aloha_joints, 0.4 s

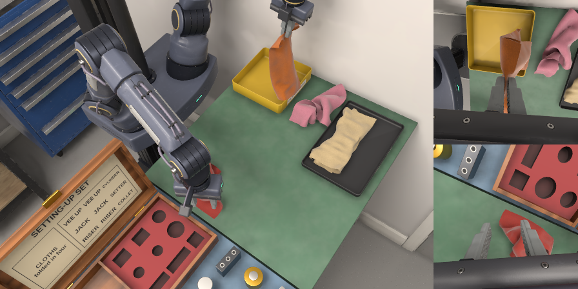R joints -21 33 -38 81 0 68 49, 518 -290 172, 0 0 -100, -87 -50 0, 42. L joints -26 13 -23 86 -15 91 96, 410 254 287, -14 1 -99, 99 0 -14, 4. Torso joints 525. Camera 889 -548 1091, -41 38 -83, 78 62 -10
[-0.449, 0.230, -0.397, 1.508, -0.255, 1.583, 1.669, 0.04, -0.369, 0.579, -0.657, 1.414, -0.002, 1.179, 0.854, 0.38, 0.525]

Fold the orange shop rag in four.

[-0.445, 0.197, -0.401, 1.617, -0.268, 1.505, 1.682, 0.00, -0.369, 0.579, -0.657, 1.414, -0.002, 1.179, 0.854, 0.38, 0.525]
